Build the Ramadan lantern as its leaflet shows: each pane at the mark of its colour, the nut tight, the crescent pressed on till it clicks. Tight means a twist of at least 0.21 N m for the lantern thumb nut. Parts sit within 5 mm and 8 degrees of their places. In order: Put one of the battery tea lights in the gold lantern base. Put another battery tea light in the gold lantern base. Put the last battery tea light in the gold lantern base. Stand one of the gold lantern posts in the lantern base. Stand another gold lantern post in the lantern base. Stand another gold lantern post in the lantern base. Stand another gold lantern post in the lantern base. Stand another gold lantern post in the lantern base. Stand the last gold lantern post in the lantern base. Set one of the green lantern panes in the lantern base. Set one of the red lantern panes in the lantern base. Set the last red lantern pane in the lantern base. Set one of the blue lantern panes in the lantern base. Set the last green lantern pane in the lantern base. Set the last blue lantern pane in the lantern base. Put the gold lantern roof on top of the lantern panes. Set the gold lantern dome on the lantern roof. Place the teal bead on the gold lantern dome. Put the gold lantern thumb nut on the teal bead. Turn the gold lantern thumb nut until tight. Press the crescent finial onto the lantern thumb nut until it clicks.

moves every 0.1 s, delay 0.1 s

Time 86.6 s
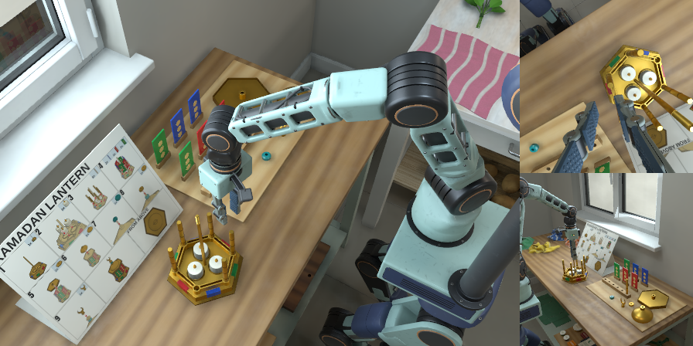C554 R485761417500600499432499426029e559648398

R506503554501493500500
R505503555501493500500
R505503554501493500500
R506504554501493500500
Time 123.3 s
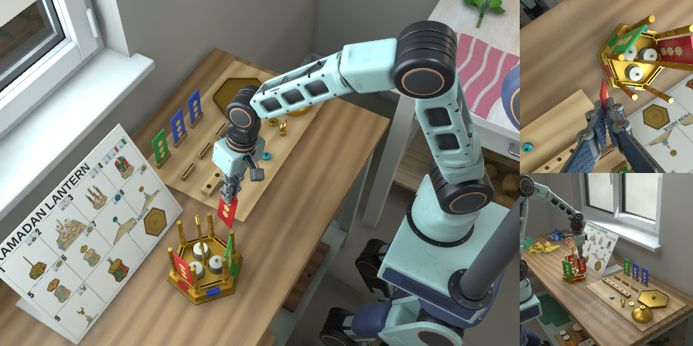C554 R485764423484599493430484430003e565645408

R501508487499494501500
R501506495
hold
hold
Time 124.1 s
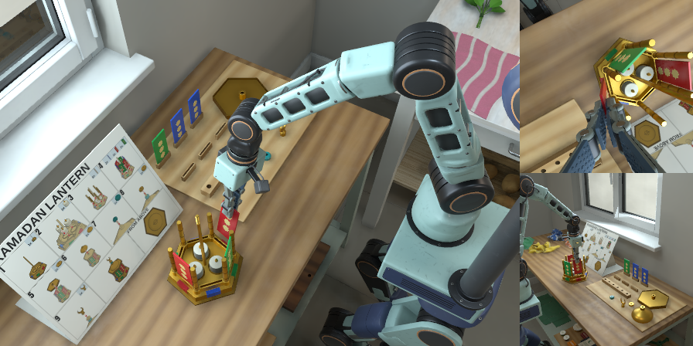C554 R484768416484598491436483425003e563646407

R495509494
R498507498
R500506500
R502504502
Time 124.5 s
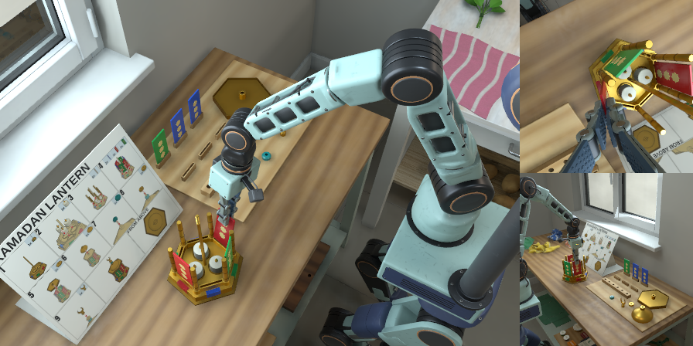C554 R483771414485598490436483425003e560647406

R502502502
R503502500
R502501497502500498500
R497502495504500494500
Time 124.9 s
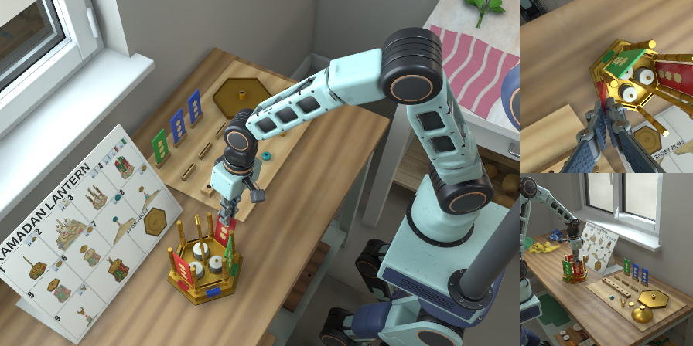C554 R484772414485598491436483425003e560647406

R491504494506500490500
R489507494506500489500e475518481
R491508495505500492500e479517483
R495508497503500496500
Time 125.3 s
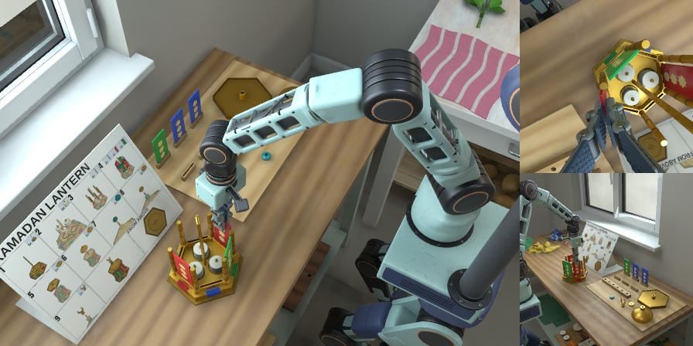C554 R480774412500600499434499425003e550654399

R498507499
hold
R500502500
hold
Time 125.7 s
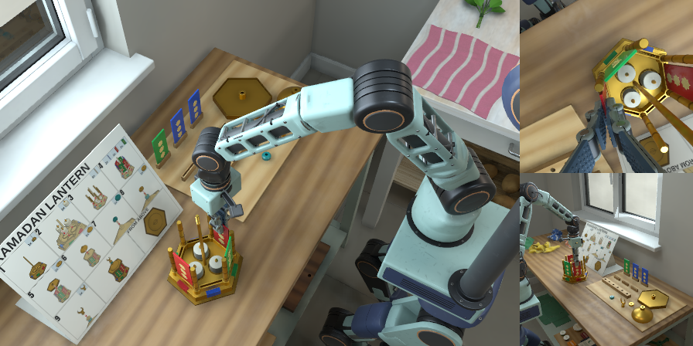C554 R479776411501600500434500425003e549655398

hold
R500502500500500500512
hold
hold
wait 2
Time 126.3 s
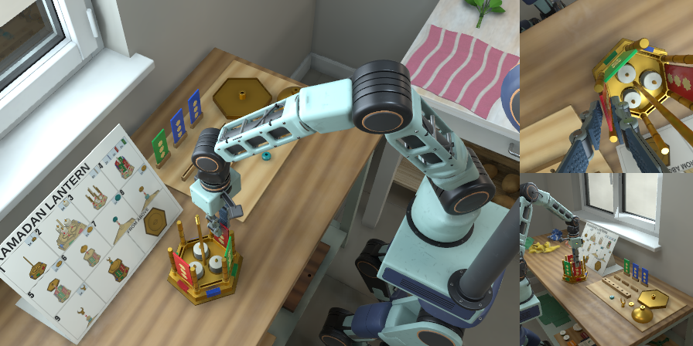C554 R479776411501600500434501425018e549655398

hold
R500495500
R500487500
R500479500500498500500
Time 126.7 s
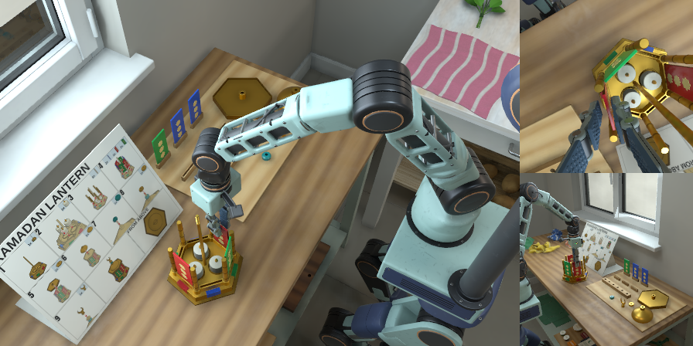C554 R479776411501600500434500425018e549655398

R500473500500494500500
R499468501500489500500
R499463503501485499500
R498466509501482499500
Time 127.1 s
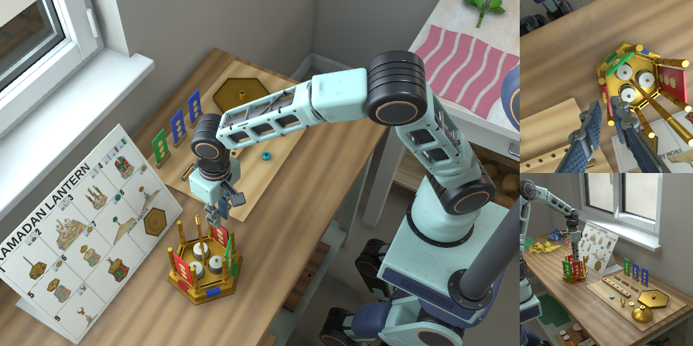C554 R479764412500600500441500419018e554651400

R495475518501481499500
R494487527501481499506
R493497533501482499500
R491502537502482500500
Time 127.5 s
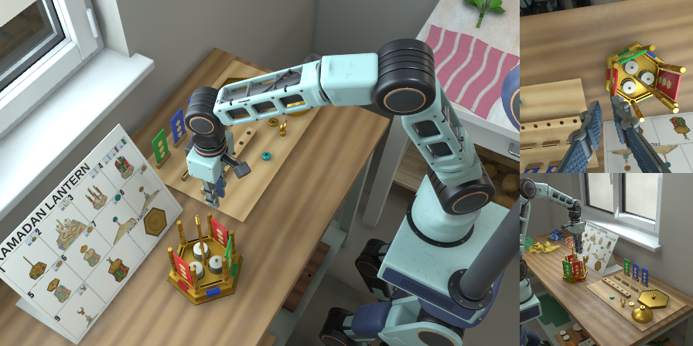C554 R477753421501600502469503405024e555650405

R490506539502481500500
R491508541501481500500
R491509542501482500500
R490508543502481501500
